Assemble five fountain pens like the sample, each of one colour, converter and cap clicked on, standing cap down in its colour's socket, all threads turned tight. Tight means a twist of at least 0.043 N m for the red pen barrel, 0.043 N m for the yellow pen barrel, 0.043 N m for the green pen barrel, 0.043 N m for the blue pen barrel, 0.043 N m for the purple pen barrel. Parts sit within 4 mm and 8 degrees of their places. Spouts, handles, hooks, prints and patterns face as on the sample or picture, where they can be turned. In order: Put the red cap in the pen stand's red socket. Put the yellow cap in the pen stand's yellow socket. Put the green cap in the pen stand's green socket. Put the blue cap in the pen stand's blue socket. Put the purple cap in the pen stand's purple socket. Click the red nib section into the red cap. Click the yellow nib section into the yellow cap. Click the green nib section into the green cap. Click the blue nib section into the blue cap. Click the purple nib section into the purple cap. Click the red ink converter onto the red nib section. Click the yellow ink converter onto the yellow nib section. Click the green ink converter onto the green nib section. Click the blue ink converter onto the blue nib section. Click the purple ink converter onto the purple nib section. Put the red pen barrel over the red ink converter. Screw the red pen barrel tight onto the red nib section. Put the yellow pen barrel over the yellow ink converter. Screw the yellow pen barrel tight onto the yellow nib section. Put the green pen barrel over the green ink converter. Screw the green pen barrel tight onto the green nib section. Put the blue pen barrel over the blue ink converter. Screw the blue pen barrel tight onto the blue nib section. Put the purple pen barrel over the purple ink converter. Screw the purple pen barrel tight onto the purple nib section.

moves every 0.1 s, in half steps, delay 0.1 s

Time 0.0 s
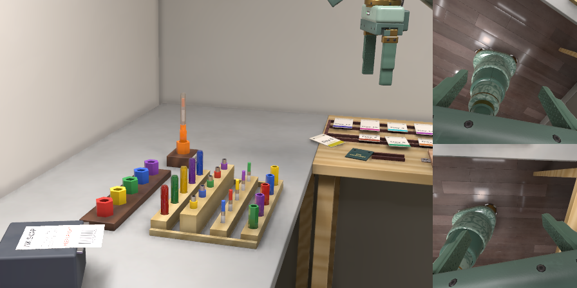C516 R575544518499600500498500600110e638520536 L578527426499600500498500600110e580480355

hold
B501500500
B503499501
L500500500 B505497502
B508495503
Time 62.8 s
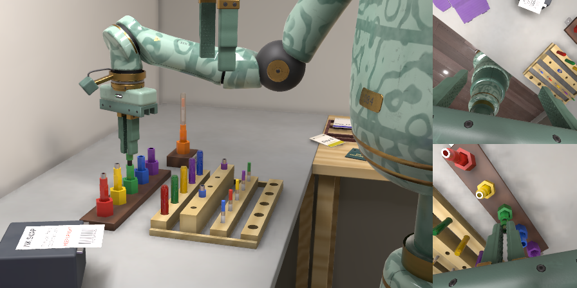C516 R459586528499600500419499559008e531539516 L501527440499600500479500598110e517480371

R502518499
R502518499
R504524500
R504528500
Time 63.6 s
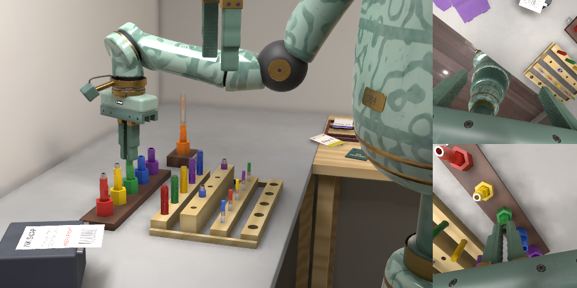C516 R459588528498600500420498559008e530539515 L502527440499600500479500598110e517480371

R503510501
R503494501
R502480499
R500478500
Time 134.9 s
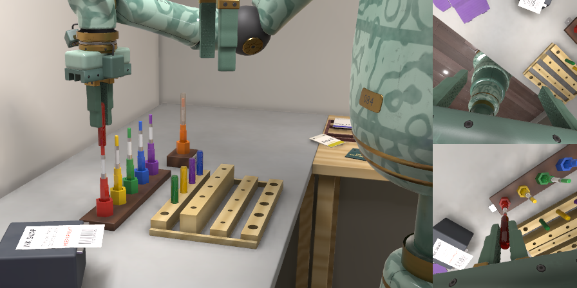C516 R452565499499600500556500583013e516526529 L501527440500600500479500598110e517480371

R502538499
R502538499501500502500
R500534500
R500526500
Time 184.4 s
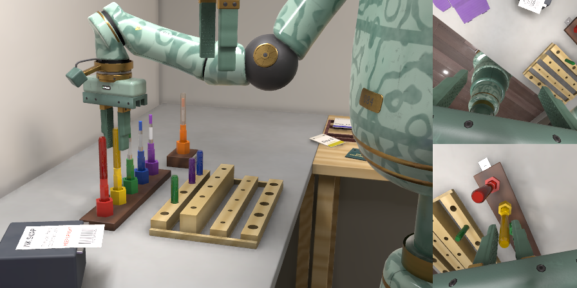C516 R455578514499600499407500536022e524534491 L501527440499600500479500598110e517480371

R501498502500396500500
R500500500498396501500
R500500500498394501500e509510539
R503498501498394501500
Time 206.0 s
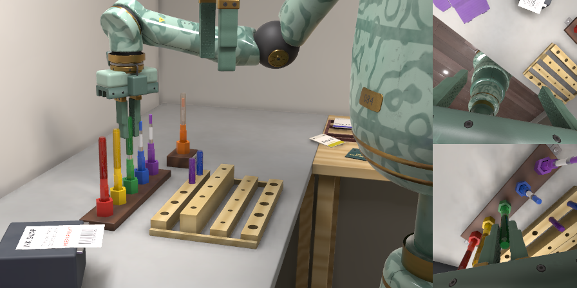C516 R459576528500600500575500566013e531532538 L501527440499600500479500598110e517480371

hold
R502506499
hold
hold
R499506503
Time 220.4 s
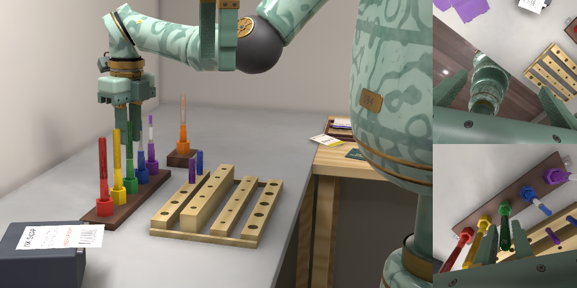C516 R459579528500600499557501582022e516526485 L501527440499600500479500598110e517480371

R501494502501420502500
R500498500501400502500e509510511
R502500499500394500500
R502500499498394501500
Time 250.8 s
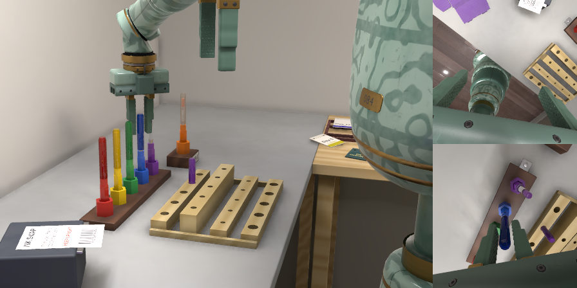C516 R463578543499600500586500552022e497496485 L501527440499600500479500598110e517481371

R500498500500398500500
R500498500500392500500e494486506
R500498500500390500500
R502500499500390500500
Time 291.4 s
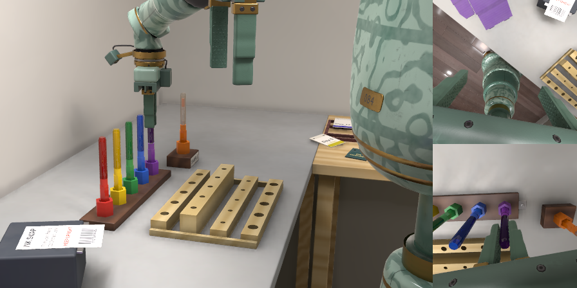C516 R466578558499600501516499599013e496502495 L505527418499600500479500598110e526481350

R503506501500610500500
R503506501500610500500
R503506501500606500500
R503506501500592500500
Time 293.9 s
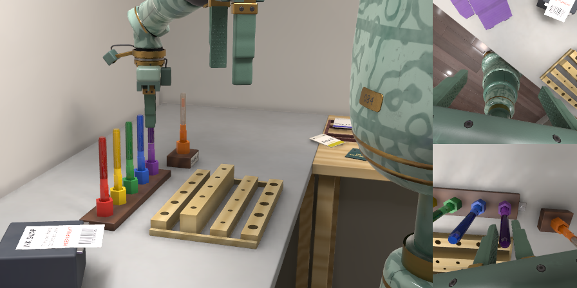C516 R466578558500600500475500597022e496501495 L505527418499600500479500598110e526481350

R502500499500390500500e496490500
R502498499500390500500
R500498500500390500500
R502500499500390500500
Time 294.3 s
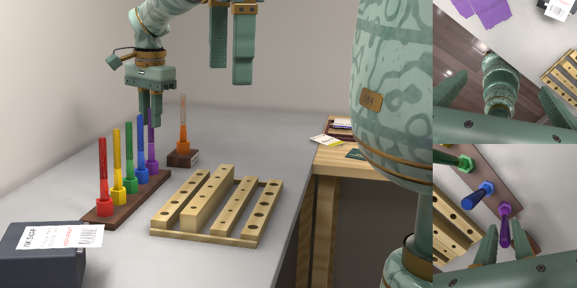C516 R467578558499600500418499557022e495499495 L505527418499600500479500598110e526481350

R502500499500390500500
R502498499500390500500e496488500
R500498500500392500500
R500500500500392500500
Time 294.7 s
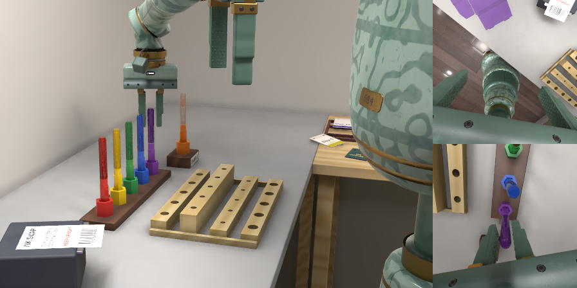C516 R467578558499600500402499480022e495498496 L505527418499600500479500598110e526481350

R503500501502390499500
R503498501500390500500e495486503
R502498499499390498500
R500500500500390500500
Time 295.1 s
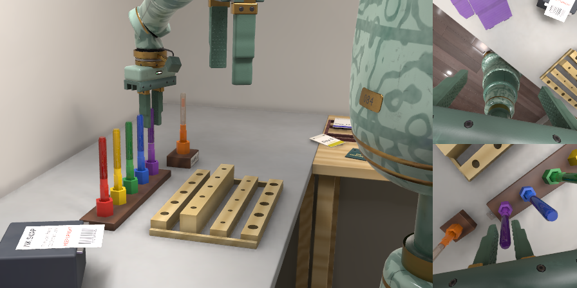C516 R467578558499600501447500415022e494496496 L505527418499600500479500598110e526481350

R501500502500392500500
R501498502500392500500
R500498500500390500500
R500500500499390498500e495484508
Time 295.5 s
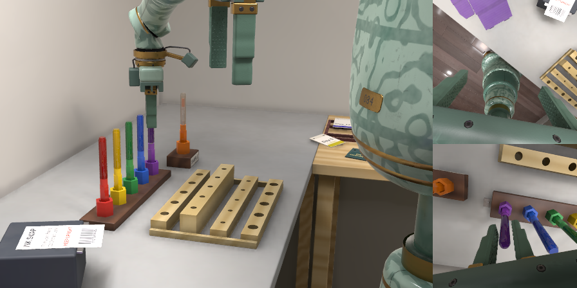C516 R467578558499600501535501406022e493493497 L505527418499600500479500598110e526481350

R503500501499400498500
R500498500500414500500
R501500502500440500500
R500500500500472500500
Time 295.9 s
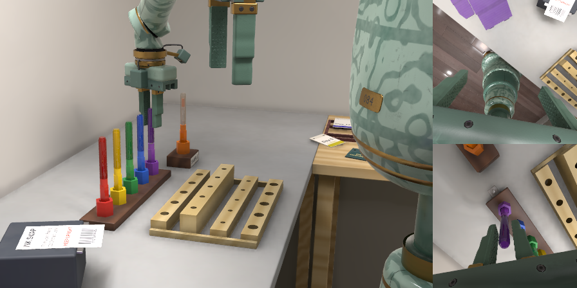C516 R467578558500600501587501450022e492491498 L505527418499600500479500598110e526481350

hold
R502498499
hold
hold
R500500500500500500488
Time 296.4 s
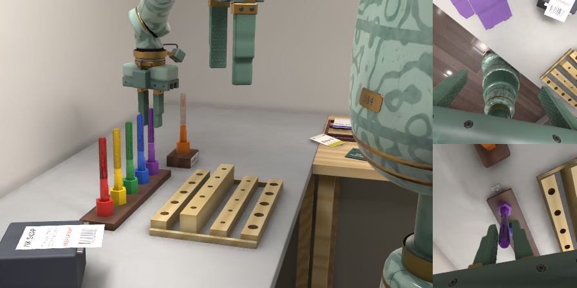C516 R467578558500600501590501456022e492491498 L505527418499600500479500598110e526481350

hold
hold
R503498501500500500496
R503498501500510500500
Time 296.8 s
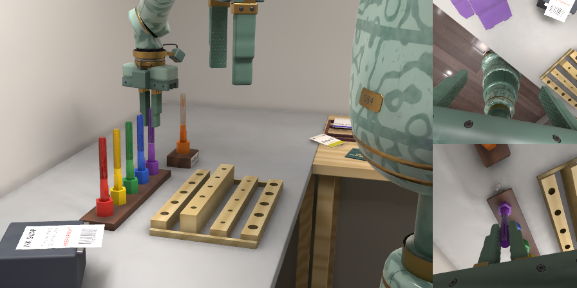C516 R467578558500600501590501456013e492491498 L505527418499600500479500598110e526481350

R501500502500524500496
R502500499500550500504
R502500499500582500500
R502500499500602500500
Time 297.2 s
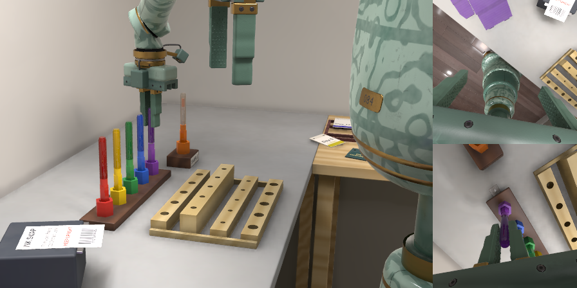C516 R467578558499600500574501433013e493492497 L505527418499600500479500598110e526481350

R502502499500608500500
R502502499502608499500
R502502499500608500500e503508498
R502504499500610500500
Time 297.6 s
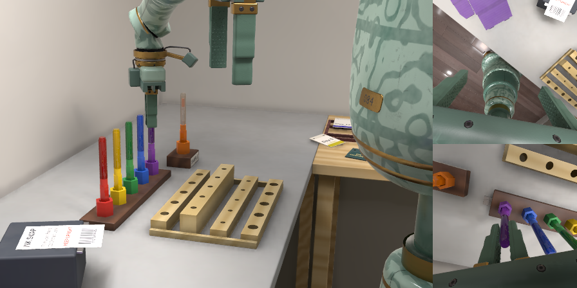C516 R467578558499600501514501401013e493494497 L505527418499600500479500598110e526481350

R500504500500610500500
R500504500500610500500
R502506499500610500500
R502506499500610500500
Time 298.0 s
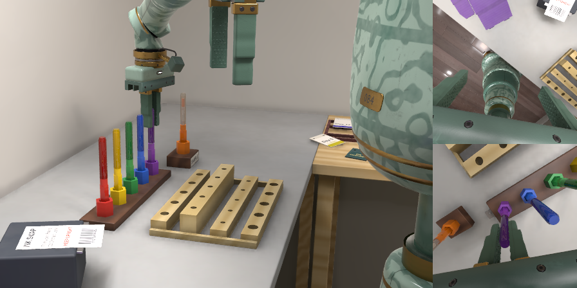C516 R467578558499600500430500428013e495497496 L505527418499600500479500598110e526481350

R500506500500608500500e502508499
R500506500500608500500
R500506500500610500500
R500506500500610500500
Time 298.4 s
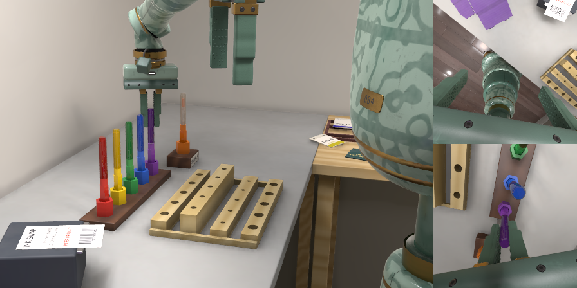C516 R467578558499600501400499501013e495498496 L505527418499600500479500598110e526481350

R500506500500610500500
R500506500500610500500
R501506502500608500500e503506501
R501506502500608500500
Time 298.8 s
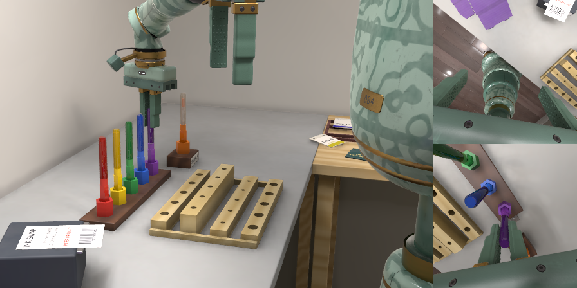C516 R467578558499600500432499573013e496500496 L505527418499600500479500598110e526481350

R500506500500610500500
R500506500500610500500
R501506502500610500500
R501506502500610500500e503504501
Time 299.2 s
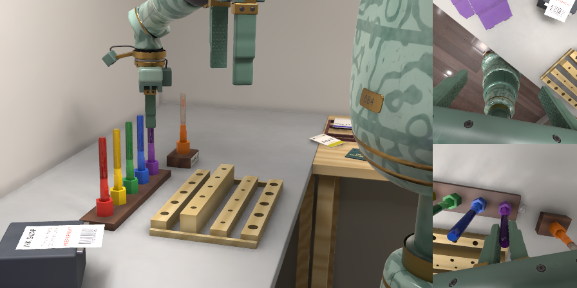C516 R467578558499600500506500600013e496502495 L505527418499600500479500598110e526481350

R501506502500608500500
R503506501500608500500
R503506501500610500500
R502506499502602499500
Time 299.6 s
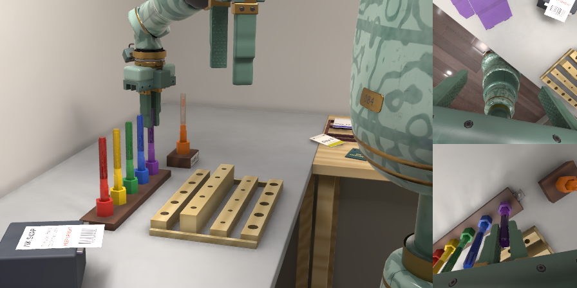C516 R467578558499600500569500572013e497502495 L505527418499600500479500598110e526481350

R502506499502586499500
R503506501500558500500
R501506502498528501500
hold
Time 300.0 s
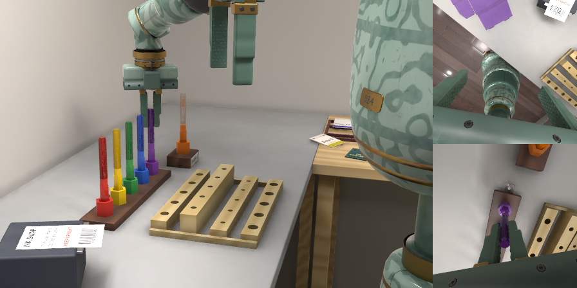C516 R467578558499600501598500518013e497504495 L505527418499600500479500598110e526481350

hold
R502506499502498499510
R502506499502498499509
R501504502
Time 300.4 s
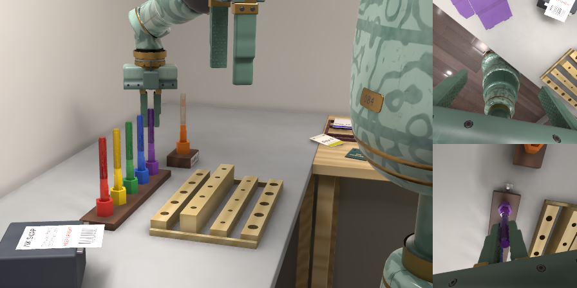C516 R467579558499600501599500514022e497504495 L505527418499600500479500598110e526481350

hold
R500498500498498501500
R500494500498484501500
R500492500500466500500e495488499
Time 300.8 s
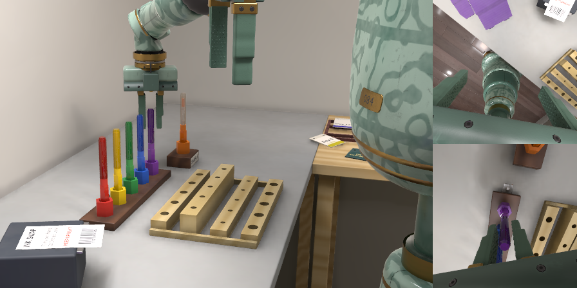C516 R467579558499600500599500516022e497504495 L505527418499600500479500598110e526481350

R500492500500434500500e495486499
R500496500500406500500e496490500
R500498500500394500500
R500500500499390498500
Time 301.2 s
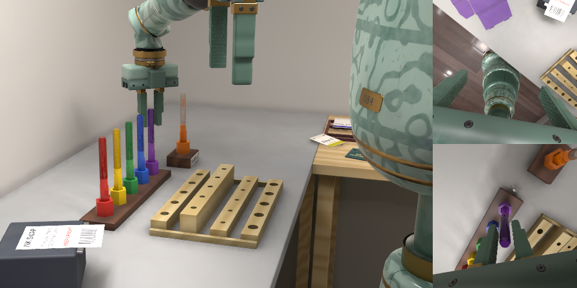C516 R467578558499600500576500565022e496502495 L505527418499600500479500598110e526481350

R502500499499390498500
R502500499500390500500
R502498499500390500500
R500498500500392500500e496488500
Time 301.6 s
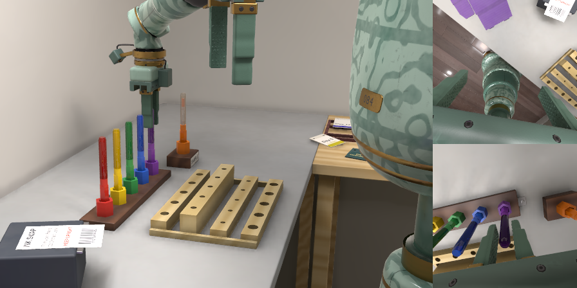C516 R467578558500600500505500600022e496501495 L505527418499600500479500598110e526481350

R500500500500392500500
R500500500500390500500
R502498499500390500500
R502498499500390500500
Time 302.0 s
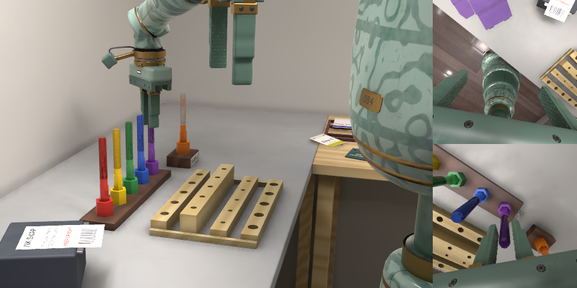C516 R466578558500600500439500579022e495499496 L505527418499600500479500598110e526481350

R502500499500390500500
R502500499500390500500e497488502
R502498499500392500500
R502498499500392500500
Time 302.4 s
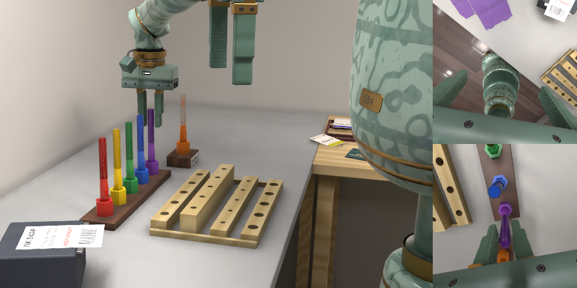C516 R467578558499600500400499500022e495497496 L505527418499600500479500598110e526481350

R503500501500390500500
R501498502500390500500
R501498502500390500500e495486503
R500500500500390500500
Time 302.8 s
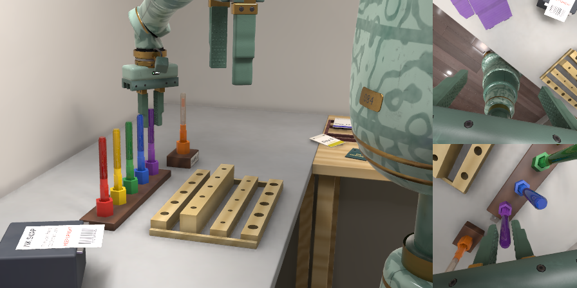C516 R467578558500600500431500427022e494495496 L505527418499600500479500598110e526481350

R502500499500392500500
R503500501500392500500
R501498502500390500500
R500498500500390500500e494484506
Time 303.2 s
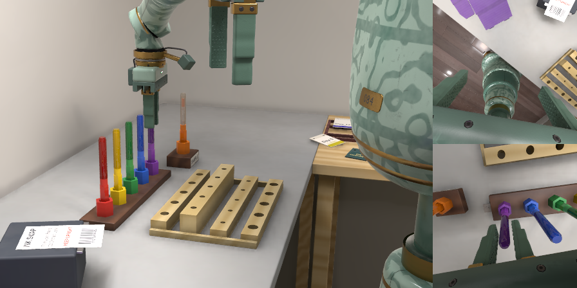C516 R467578558499600500495500400022e493494497 L505527418499600500479500598110e526481350

R500500500500390500500
R500500500500394500500
R500498500499406498500
R501498502499426498500
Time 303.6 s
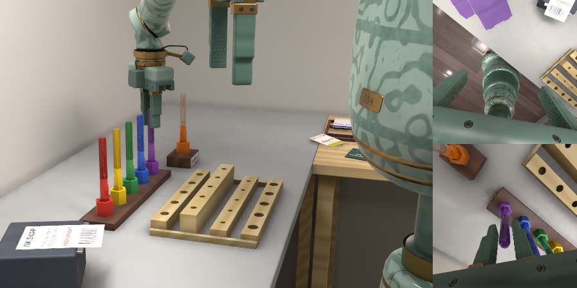C516 R467578558499600500575501433022e492491498 L505527418499600500479500598110e526481350

R503498501500458500500
R502500499
R499500498500498500500
R500500500
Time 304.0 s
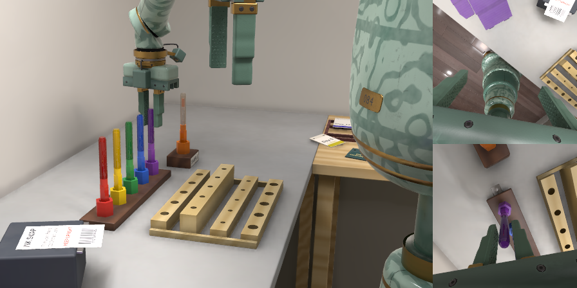C516 R467578558500600500589501455022e492490498 L505527418499600500479500598110e526481350

R501498502500500500488
hold
hold
R502500499500500500496
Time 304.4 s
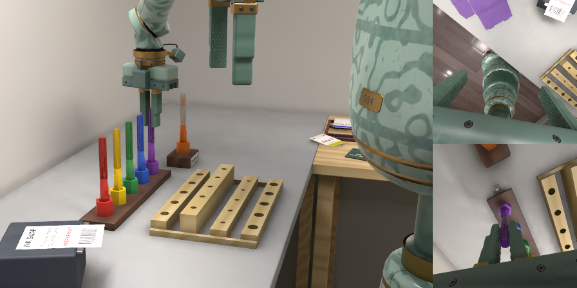C516 R467578558500600500590500456013e492490498 L505527418499600500479500598110e526481350

R502500499500502500496
R502498499500516500504
R502498499500536500500
R502500499500566500500
R502502499500592500500
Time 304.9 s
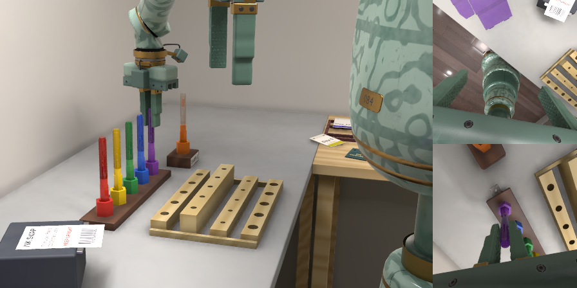C516 R467578558500600500583501445013e492490498 L505527418499600500479500598110e526481350

R502502499500606500500e503508498
R502502499500610500500
R500502500500610500500
R500502500500610500500
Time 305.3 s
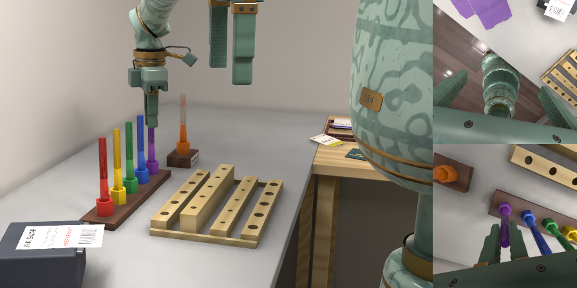C516 R467578558500600500524500403013e493492497 L505527418499600500479500598110e526481350

R500504500500608500500
R502504499500608500500
R502504499502610499500
R500506500502610499500e504510495
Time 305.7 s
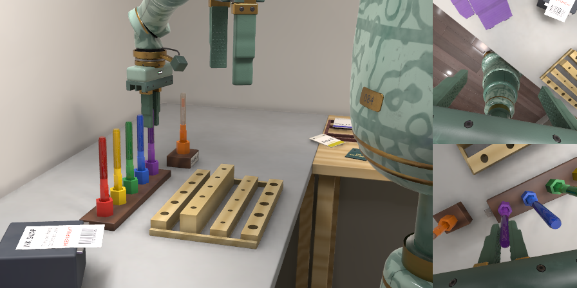C516 R467578558500600500438500421013e494496496 L505527418499600500479500598110e526481350

R500506500500610500500
R500506500500610500500
R501506502500610500500
R501506502500610500500
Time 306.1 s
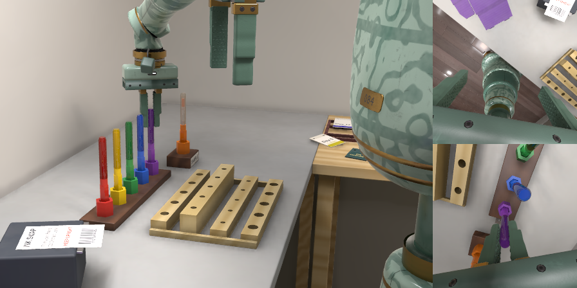C516 R467578558500600500400500491013e495498496 L505527418499600500479500598110e526481350

R501506502500608500500e503508498
R500506500502608499500
R500506500502610499500
R501506502500610500500
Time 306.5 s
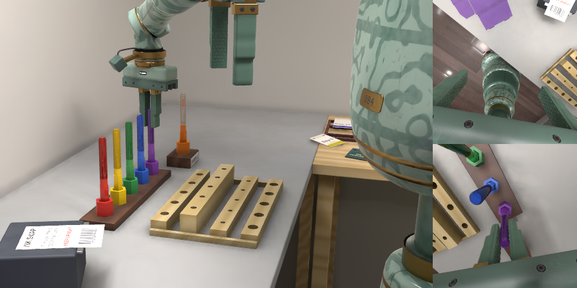C516 R466578558500600500425499566013e495500496 L505527418499600500479500598110e526481350

R501506502500610500500e504506500
R501506502500610500500
R501506502500608500500
R503506501500608500500
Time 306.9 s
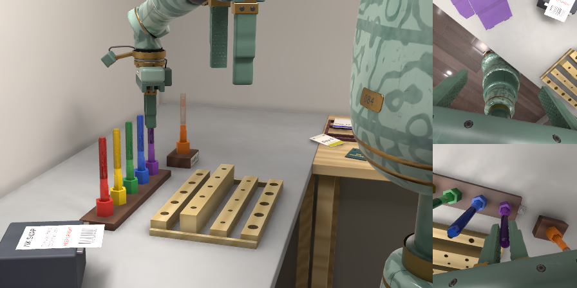C516 R466578558500600500486500599013e496500496 L505527418499600500479500598110e526481350

R503506501502610499500
R503506501502610499500e502506499
R503506501500610500500
R503506501500608500500
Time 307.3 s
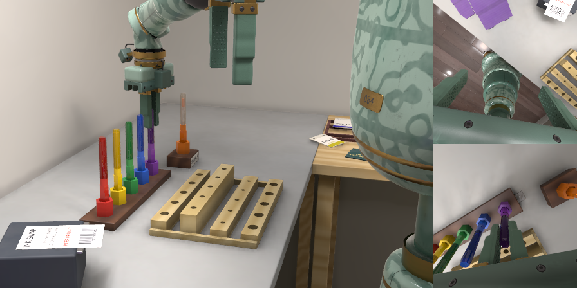C516 R467579558500600501570500572013e496502495 L505527418499600500479500598110e526481350

R503504501500594500500
R503504501500574500500
R503504501500544500500
hold
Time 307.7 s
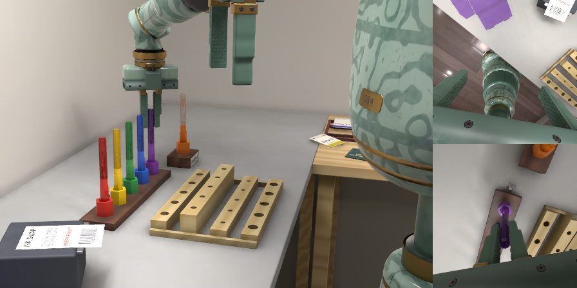C516 R467579558499600500598501522014e497503495 L505527418499600500479500598110e526481350

hold
hold
R501502502502486499500
R501500502502474499500
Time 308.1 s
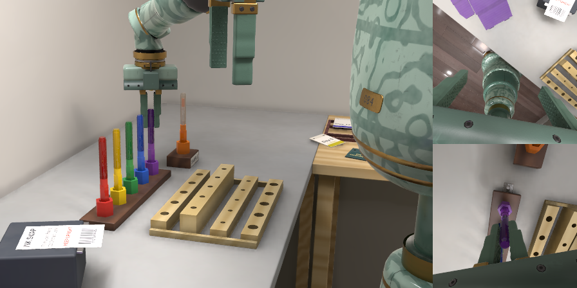C516 R467579558499600500599501515013e497503495 L505527418499600500479500598110e526481350

R501500502500478500500
hold
hold
hold
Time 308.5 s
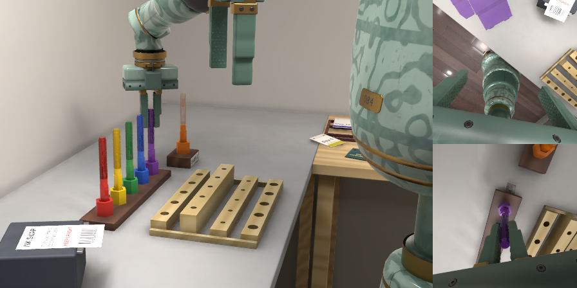C516 R467579558499600500596501528013e497503495 L505527418499600500479500598110e526481350

R502500499500500500523
hold
R500500500
hold
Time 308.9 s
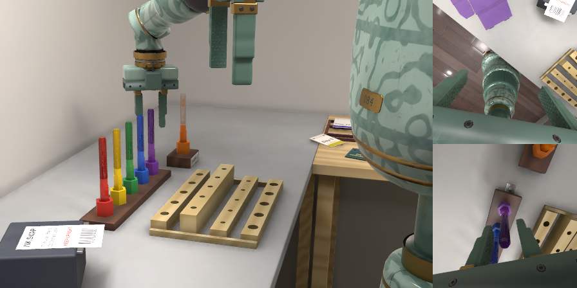C516 R467579558499600500596501528036e497503495 L505527418499600500479500598110e526481350

R501492502
R502480499
R500462500
R500438500e486458488
R509422492502492499500e484444477
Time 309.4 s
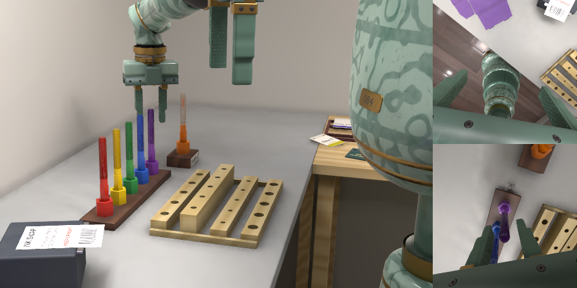C516 R467573558499600500596500527036e495498493 L505527418499600500479500598110e526481350

R522412478500476500500
R537422464500462500500
R552448451499456498500
R556472446501458497500
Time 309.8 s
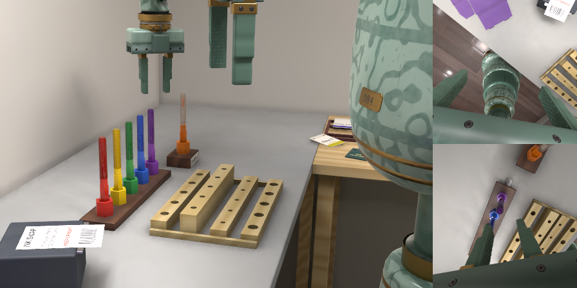C516 R471558554498600501591501542036e494488486 L505527418500600500479500598110e526481350

R552486453501466497500
R540496465499474498500
R525500476499482498500
R513500487499490498500
